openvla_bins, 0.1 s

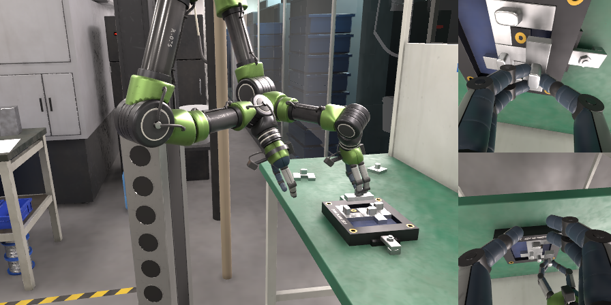R 171 101 1074, 37 84 40, -20 -35 92, 29, tips 0 -23 145, 12 23 147, -12 22 146. L 395 111 1162, 29 93 21, -10 -18 98, 8, tips 0 13 144, 12 -12 146, -12 -12 146. Base. Camera 549, -2 -96 -29

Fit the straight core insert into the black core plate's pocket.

128 128 128 128 128 128 57 128 128 128 128 128 128 128 128 128 128 131 129 128 128 128 0 128 128 128 128 128 128 128 128 128 128 128 128
